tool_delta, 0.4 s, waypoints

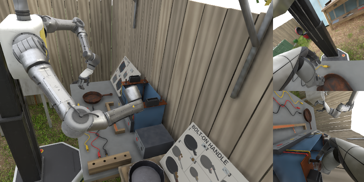R 75 657 959, 58 71 39, -53 -3 85, 3, tips 16 36 133, 18 62 136, 7 49 68, -11 46 60. L -358 764 1264, 0 100 0, 55 0 83, 45, tips 14 -20 134, 25 -81 135, 6 -82 135, -11 -82 131. Base. Camera 918, 5 52 85, 100 -9 0

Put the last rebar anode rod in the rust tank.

R487502469500500500514t499492501i499510500m500499506r500497507 L460497505495499512501t500500500i500500500m500499500r500500500 B500500500
